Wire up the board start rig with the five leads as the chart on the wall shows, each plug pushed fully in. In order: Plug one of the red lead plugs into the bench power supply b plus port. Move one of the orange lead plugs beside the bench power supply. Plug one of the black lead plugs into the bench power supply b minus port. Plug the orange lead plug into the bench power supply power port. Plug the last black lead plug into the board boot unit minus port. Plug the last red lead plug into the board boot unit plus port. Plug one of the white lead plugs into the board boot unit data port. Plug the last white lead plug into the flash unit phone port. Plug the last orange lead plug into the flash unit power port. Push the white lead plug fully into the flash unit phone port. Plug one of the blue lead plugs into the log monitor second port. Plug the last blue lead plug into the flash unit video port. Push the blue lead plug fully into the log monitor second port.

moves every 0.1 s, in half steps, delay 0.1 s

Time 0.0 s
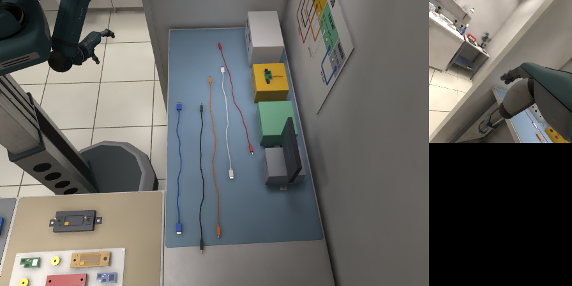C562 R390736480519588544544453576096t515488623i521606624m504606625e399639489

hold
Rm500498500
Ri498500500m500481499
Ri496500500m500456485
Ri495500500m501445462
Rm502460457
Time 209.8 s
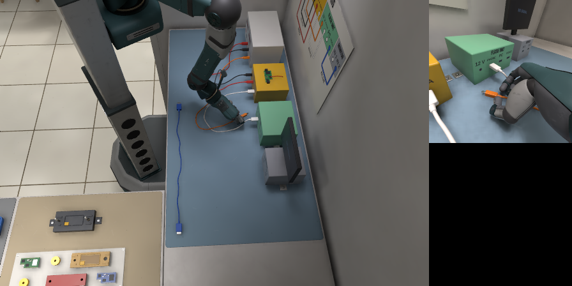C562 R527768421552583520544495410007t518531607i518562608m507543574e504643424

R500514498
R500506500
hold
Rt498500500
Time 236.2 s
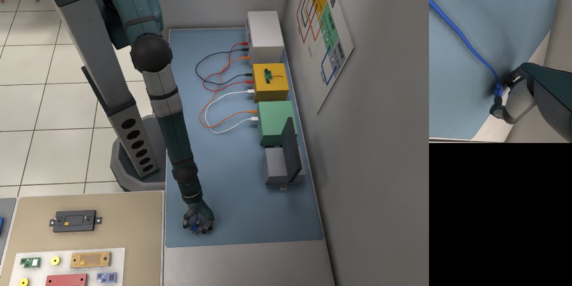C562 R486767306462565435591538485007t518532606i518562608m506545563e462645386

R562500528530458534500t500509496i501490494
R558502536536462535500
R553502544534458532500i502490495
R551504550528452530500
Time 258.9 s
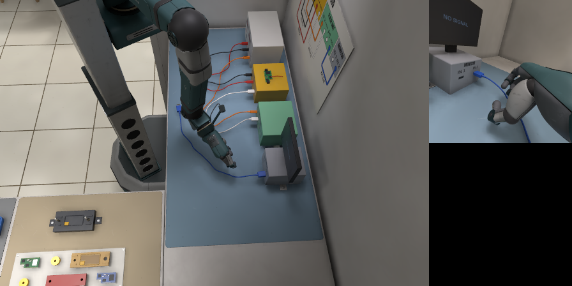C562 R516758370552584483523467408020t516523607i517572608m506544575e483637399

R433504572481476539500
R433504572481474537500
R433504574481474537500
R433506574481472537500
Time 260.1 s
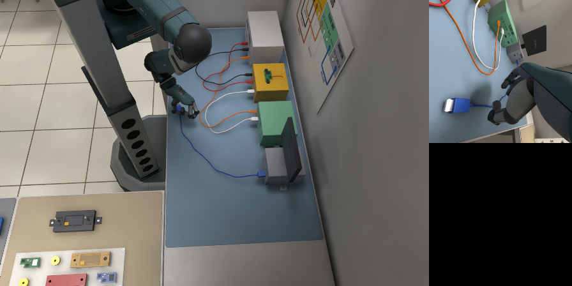C562 R470761417494589455592487463020t516523607i517572608m506544575e485652401

R459508541491478519500
hold
hold
R500500498
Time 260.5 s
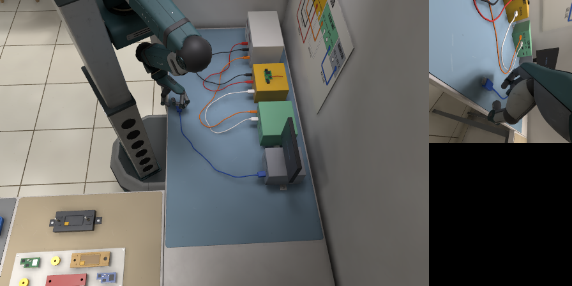C562 R461762426489584446598500479020t516523607i517572608m506544575e485663404

R502502502500498500500
R514516507494486502500
R525532510490476501500
R521536509494482502500
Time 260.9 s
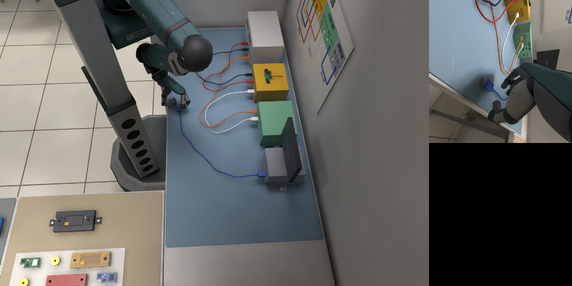C562 R462764426491583445599500484020t516523607i517572608m506544575e487664406

R508532505498494500500
R502518500
R500506500
Rt501499500
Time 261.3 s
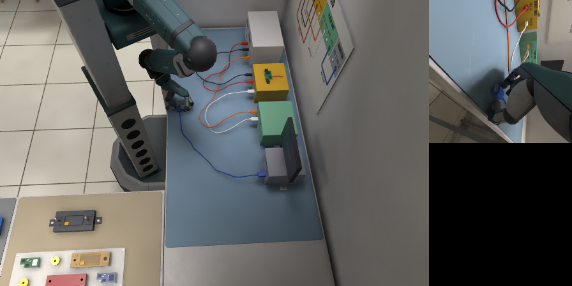C562 R465770427495581441600500491020t516523607i517572607m506544575e489669410

hold
Rt501505500i500495501
hold
hold
Ri501494500
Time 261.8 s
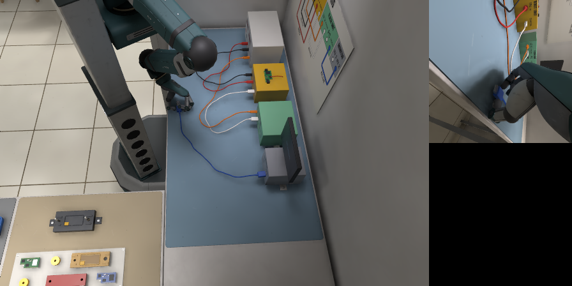C562 R465770427495581441600499491016t517526607i517570608m506544575e489669410

hold
Rt501501500i501494500
Rt500497500i501494500
hold
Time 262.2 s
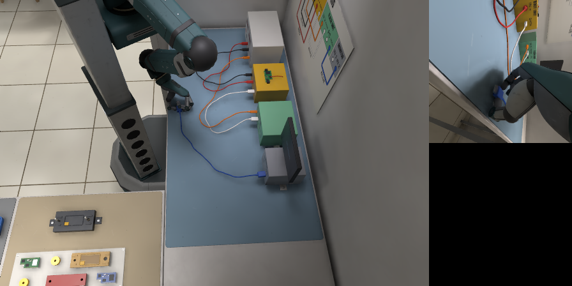C562 R465770427495581441600499491013t517528607i517567608m506544574e489669410

Ri501494500
hold
Rt500499500i501494500
Ri501494499
Ri501494499
Ri501494499
hold
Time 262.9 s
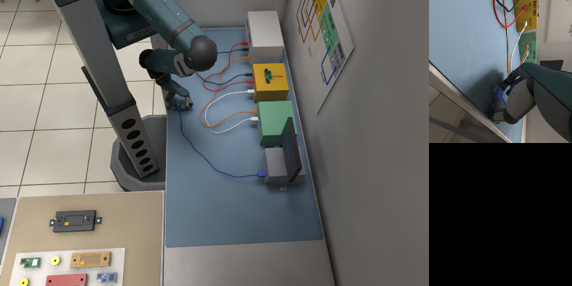C562 R465770427495581441600499491014t517524606i518563608m506544574e489669410

Ri501494500
Ri500497500
Rt501504499i501496498m500500499
Rt501508497i502493496m500500497
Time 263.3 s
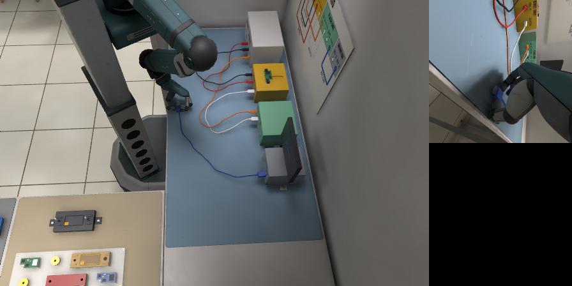C562 R465770427495581441600499491013t517524606i518561608m506544574e489669410

Rt501511497i502490495m500500497
Rm500500497
Ri501490496m500500497
Rt500508497m500500497
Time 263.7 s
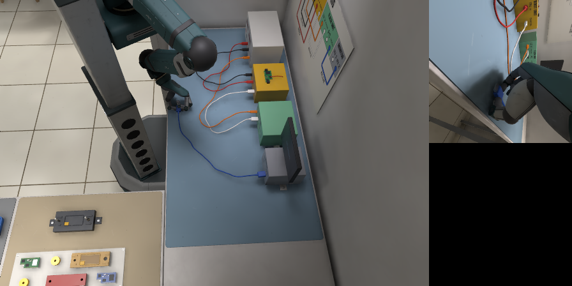C562 R465770427495581441600500491008t518529606i518561607m506544571e489669410

Rt500507497i502489495m500500497
Rm500500497
R500504494502504500500
R510500473514522495500m500500497
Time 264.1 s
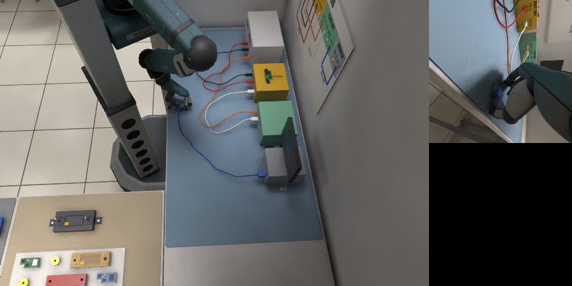C562 R465770428495581442600500491007t518530606i518561608m506544567e489669410

R520498447527542488500
R525498434533550486500t499505497m500500497
R524498436535552486500t499501499i502492496m500501498
R528498436535552484500
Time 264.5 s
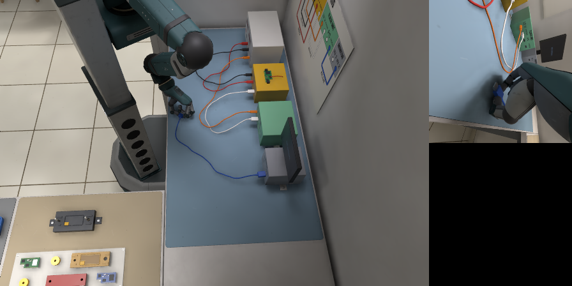C562 R468770419489590458594496466007t518531606i518561608m507544564e485657402

R530500436533552480500t499502498i502491496
R534500436528552476500t499504498i501491496
R536500440526552472500t499503498i501492496
R542500445524552468500t499502498i501493497
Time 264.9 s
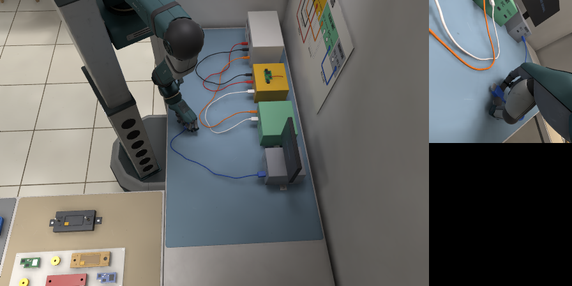C562 R475770406492599486573496432008t518530607i519560608m506545563e480641396

R546502449522550467500t499503497i501492496
R551502453522548465500t499504497
R557502460525548464500t500505497i502490495
R560502468521546459500t499506496
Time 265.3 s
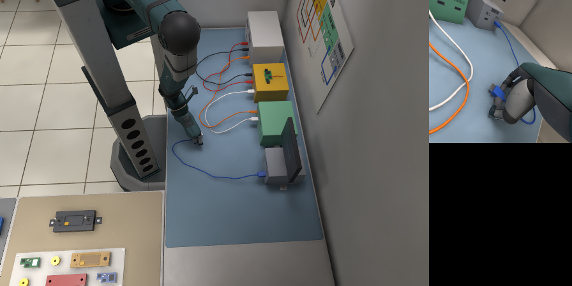C562 R485770396515599503541496409008t518530607i518560608m506545563e478637396

R564502476517544455500t499507496i502488494
R567502485513540451500
R569502491514536449500t500507496i502489494
R577502495518532449500
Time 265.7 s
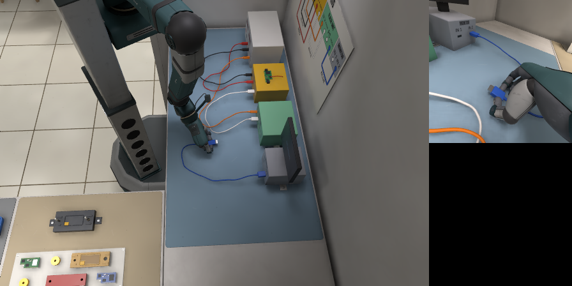C562 R500770390549587506508502400008t517530607i518561609m506545563e483640399

R584500500523530449500
R588498504527524456500
R584498508528518466500
R570498509524512478500t500505497i500490495
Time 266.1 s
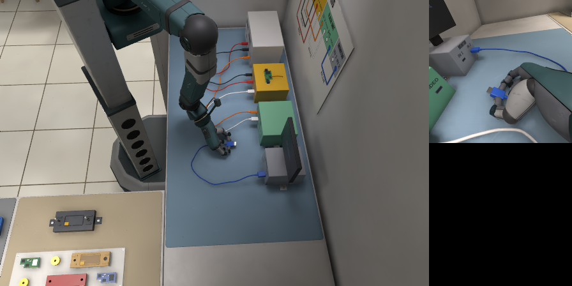C562 R519769390577563504490519402007t517531607i520561609m506545563e490646405

R552498508517508485500t500504497i500491495
R532504506511504491500i501490494
Rt500506496i502489494
Ri502488493
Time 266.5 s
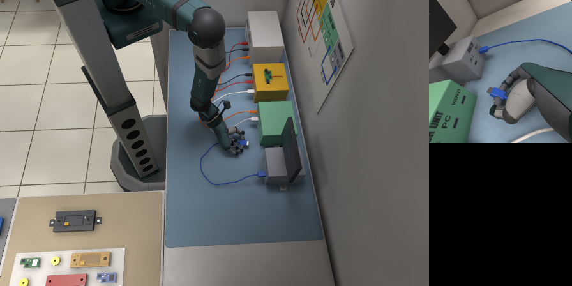C562 R530768390585552506486533407007t518530607i518561609m506544562e494646410

hold
Ri502489494
Rt500505497i502491496
Rt500502499i501497499
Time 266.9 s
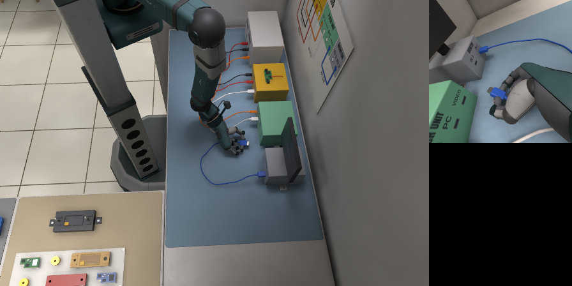C562 R530767390585552506486533407007t518530607i518561609m506544562e494646410

Rt500499500i500501500m500500501
Rt500496501i499503499m500500501
Rt500494501i499505499m500501500
Rt499492500i499510499m500500502
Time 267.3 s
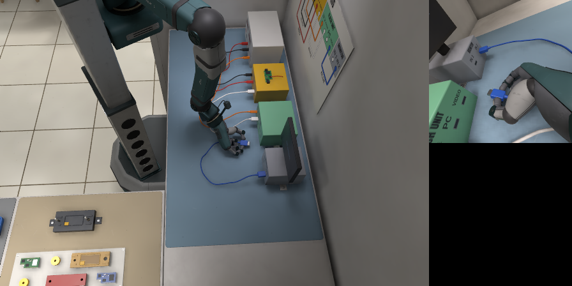C562 R530768390585552506486533407010t518528608i518563608m506544562e494646410

Rt499496499i499510499m500499508
Rt499499499i498509500
R504504504500498502500t500501499i499507500m500501513
R498482506491488511500i499506501m500503512
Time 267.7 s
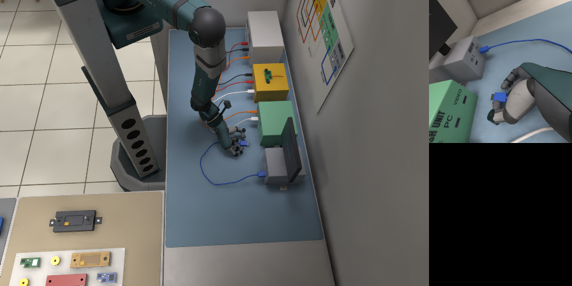C562 R530767391585552506486533406018t517523607i517570606m506541567e494646410

R489460509478476523500m500503510
R481462513468464534500i500498501m500501503
R473482514461456541500i500496500m500500498
R471498514459452543500m500499496
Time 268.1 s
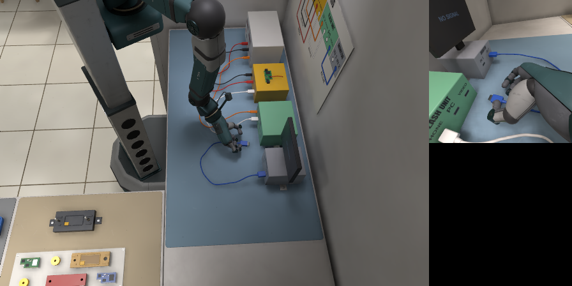C562 R526762392571570511501514401020t517523606i516573608m506544578e494637409

R473504512461454539500i500498500
R483504507476472524500
R496502504491490509500i500499500
hold
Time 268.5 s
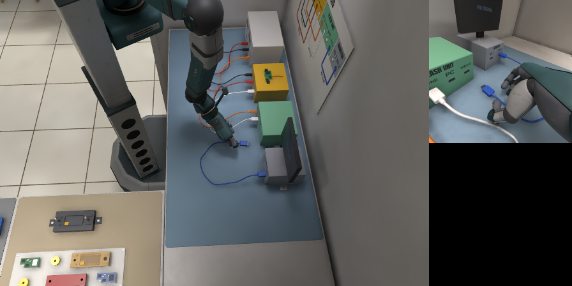C562 R520763394550586509527495404018t517524606i517571608m506543574e492633408

hold
R523514490500500500500
R541526481500498500500t500502499i500497499m500500499
R531528486500498500500t499500500i500499500m500501500
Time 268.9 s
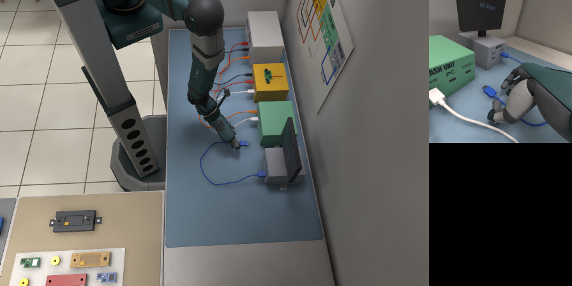C562 R524765392549586509528495404018t517524606i517570608m506543574e493634409

R510524497t500502500i500498500m500500499
R500520500t500500501i500501501m500500501
R498516500
Ri500501500
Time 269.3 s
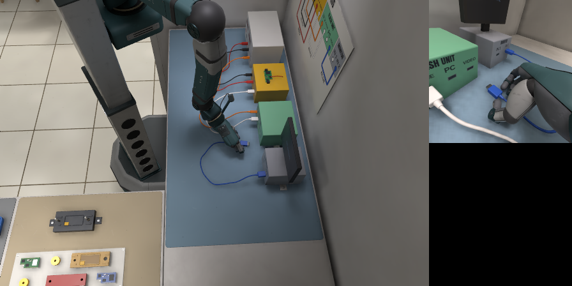C562 R527770391549587510528495404016t517525607i517569608m506543574e494639409

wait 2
Rt500505500i500495500
hold
Ri500495500
Ri501495500
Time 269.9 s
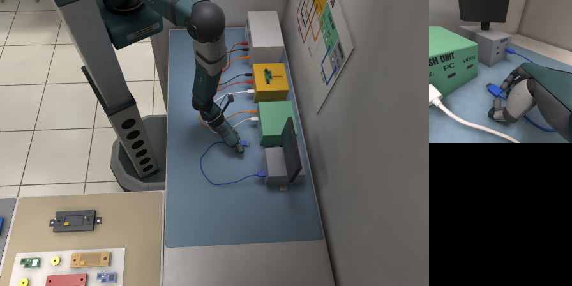C562 R526770391549587510528495404012t518528607i517566608m506543575e494640409

Ri501495500
Rt500497500i501495500
Rt499497500i500495500
R500502500t500501499i500499499m500500499
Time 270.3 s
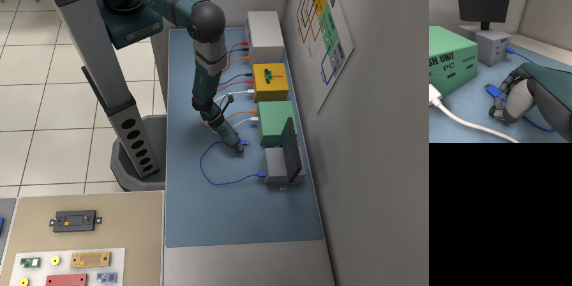C562 R526770391549587510528495404008t518529606i518561608m506543575e494640409

Rt500505499i500498498m500500497
Rt500507498i501497497
Rm500500497
Ri501495497m500500497
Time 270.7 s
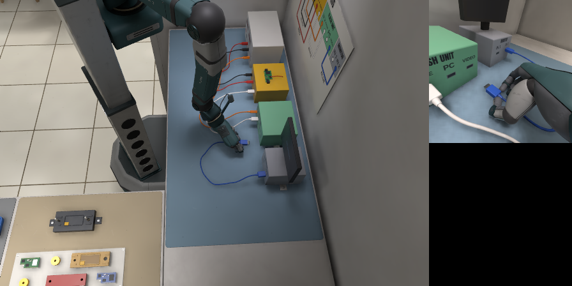C562 R526771391549587510528495404007t518530606i518561608m507543572e494640409

Ri501494497m500500497
Rm500500497
hold
R502494498t500506497i502491496m500500497
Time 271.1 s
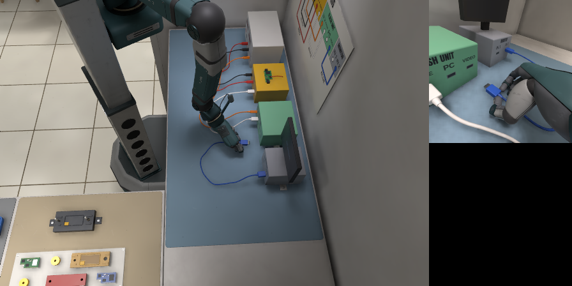C562 R526771391549587510528495404006t518531606i518561608m507543568e494640409

R500484500t500507496i502491495m500500497
R504472502t500506497i501492496m500500497
R512464505500498500500t500503498i501495498m500500497
R521468509500496498500t500502498m500501498
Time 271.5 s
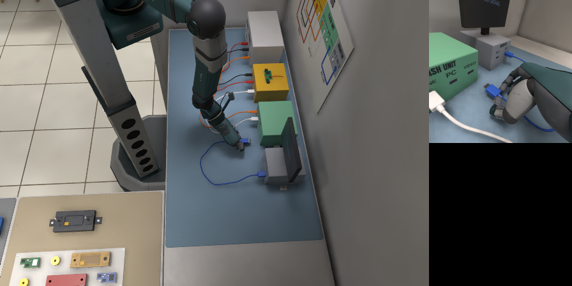C562 R527766391549586510529495404006t518531607i518561608m507544565e494637409

R529476514500494498500i501496498
R525486512
hold
hold
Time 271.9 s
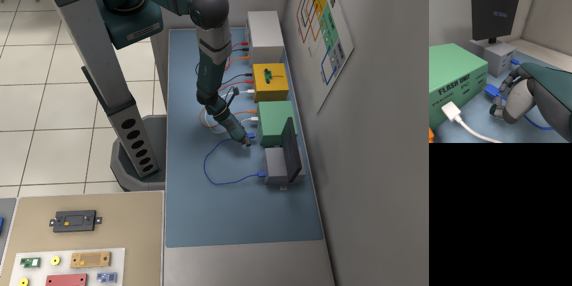C562 R532762394550586512532495405006t518531607i518560608m507544563e495632412

hold
R502500500500500500500
hold
R506498498502498504500
R515498493505496510500
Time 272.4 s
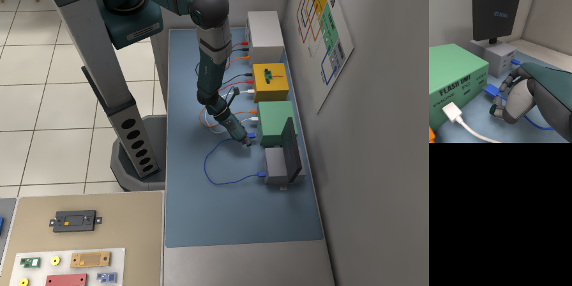C562 R532762394550586512532495405006t518531607i518560608m507544563e496632412

R519496493505496510500
R516498497
R510498499
hold
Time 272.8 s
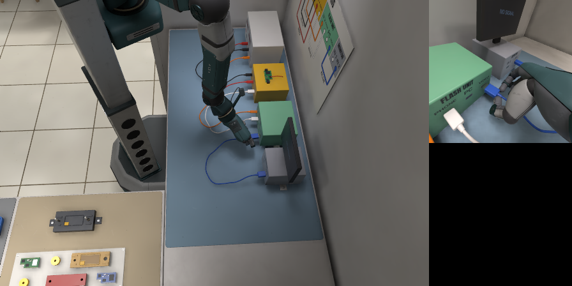C562 R535761393544588515534499406006t518531607i518560608m507544563e496629413

Rt500503498
Ri501495498
Rt501504497i501494497
R504500498t501508495i501490495
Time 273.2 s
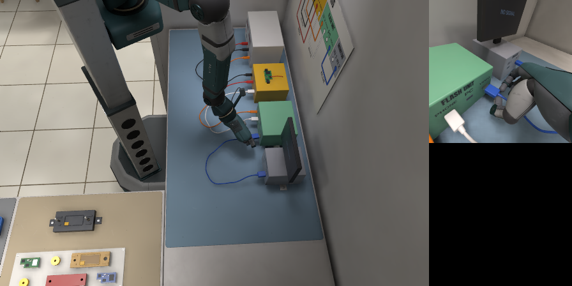C562 R536761393544588516534499406006t517531607i518561608m507544563e496629413

R506500500500498500500t501510494i502488494
R506500500
hold
Rt502510494
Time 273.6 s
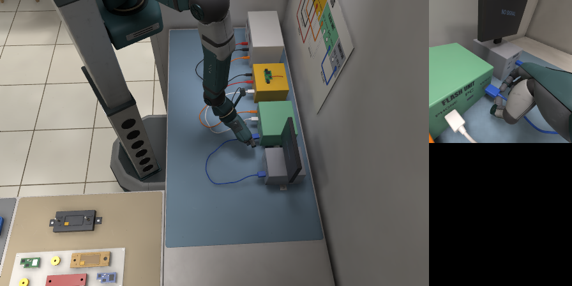C562 R536761393544588516535500406006t517532606i518561608m507544563e496629414

hold
hold
R508500501t502513492i503485491
R510500501t502514492i503484491
R512500501500498500500i503484490
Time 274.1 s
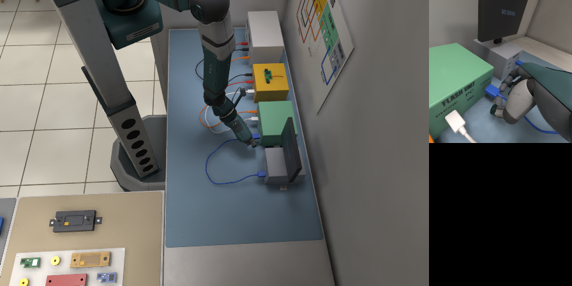C562 R536761393544588516534500406006t517532606i520562608m507544563e496629414

R514500503
R514500503502498502500
R514500501506500502500
R516500501510502505500
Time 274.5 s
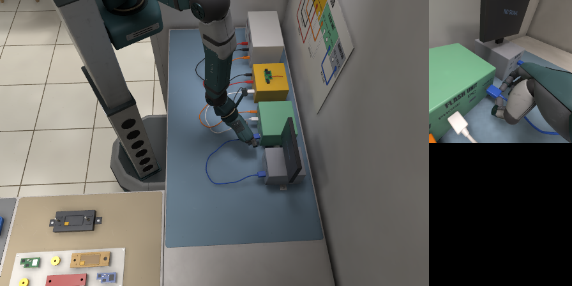C562 R537761393543588518535502406006t515532606i518562608m507544563e496628414

R516500503512504507500
hold
hold
hold
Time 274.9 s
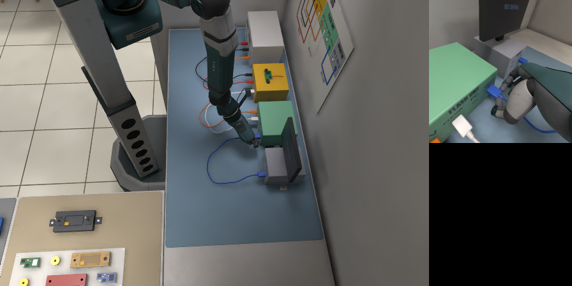C562 R538761394541588522532509406007t515531607i518561608m507544563e497626415

R504500500500500500500t504512493i503486493
R500498500t503510494i502489494m500501499
Rt503508495i502490495
Rt502507496i501491496
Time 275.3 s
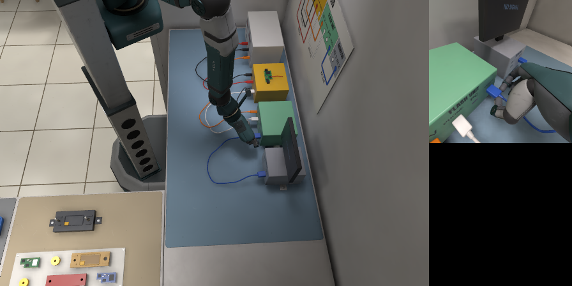C562 R538761394541588522532509405007t516531607i518561608m507545563e496626415

Rt502506496i502492496
Rt501505496
Rt501504498i501494497
R502500500t500501499i500498499
Rt500499500i500501500
Rt500496501i500503500
R500500500t499494501i499505500
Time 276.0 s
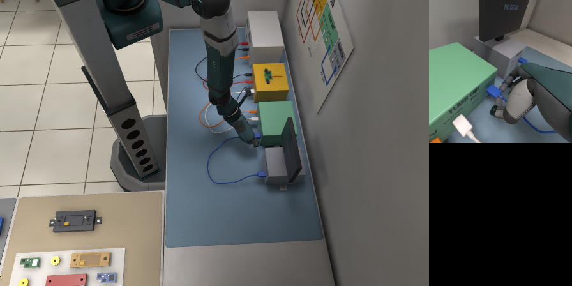C562 R538761394541589522532509406008t516531607i518562608m507545562e496626415

Rt500494501i499505500m500499505
Rt501498499m500499506
Rt501501499m500500506
R496496500t501502499m500500506
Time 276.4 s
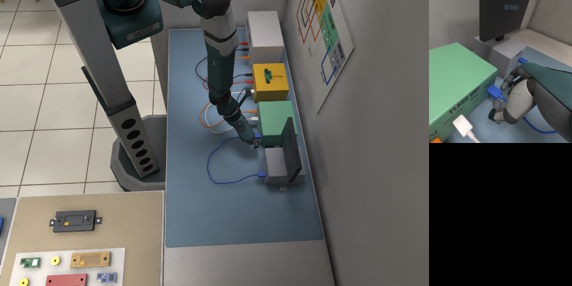C562 R538761394541589522532508406016t516525608i517567608m507544566e496626415

R476478494500504500500m500500505
R459462487500508500500m500499504
R466470492500506500500m500499503
hold
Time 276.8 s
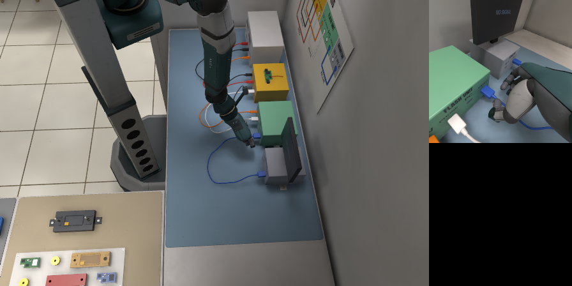C562 R533757393542589520529508405014t517526607i517567608m507544573e494622413

hold
hold
R480472503510508505500t499494500i499506500
R459444509520516507500t498487505i498517508
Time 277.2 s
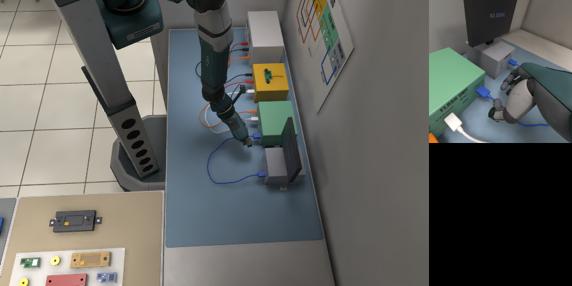C562 R532755392542589520528508404014t517527607i517567608m507543574e493620413

R454438527523518510500t497486508i498515508
R457442545525514512500t498489507i499510506
R462446558523512514500
R462448564523510514500t500497501
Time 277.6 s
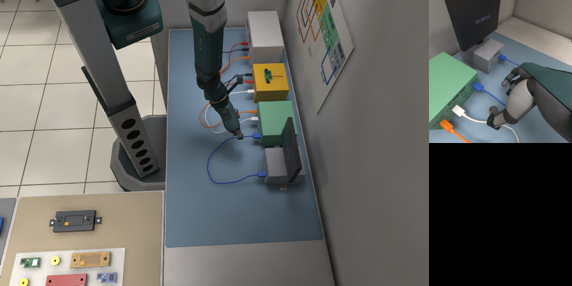C562 R523743398539587529515525404036t515513614i515583616m507543574e488604416

R461448566523508516500t500499501
R463448566521508515500t501499500
R465448566521508515500
R468452562519508517500
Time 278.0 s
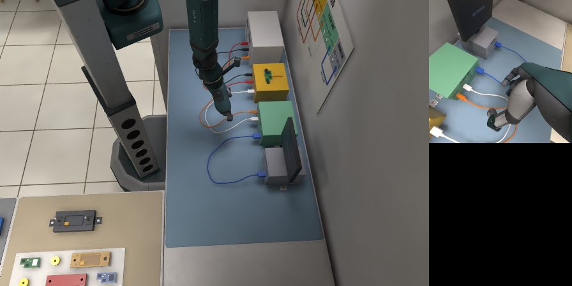C562 R514732412533585540505541409039t515510615i515584616m507543574e482589425

R479470541513504511500
hold
R502500504502500502500
hold
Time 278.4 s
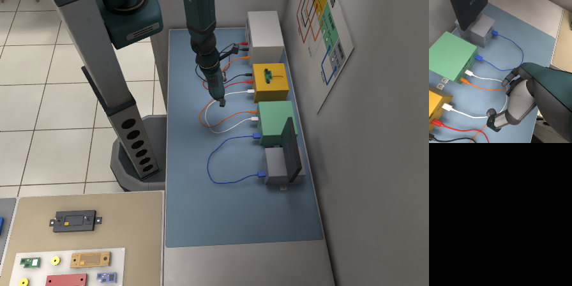C562 R509725421528584547498549413040t515509615i515584616m507543574e478581431

R502502494496498496500t500504496i501495492
R511516463481494481500t501513491i501488491
R519534427462492465500i501489493
R522542411451490461500t501509495i501490498
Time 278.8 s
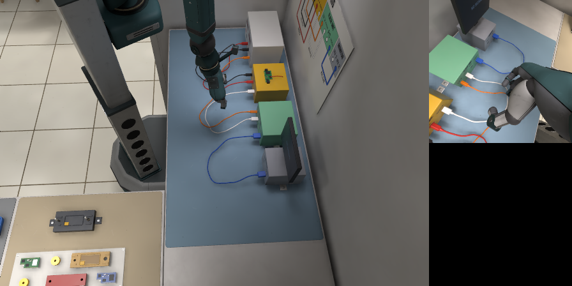C562 R511727417532585542503544410031t516514611i516578610m507543574e479583429

R522540409446490462500t501508499i501489500
R520538409442490466500t501508500i500495500
R520540409440492468500i501495500
R520540409438494470500t501500500
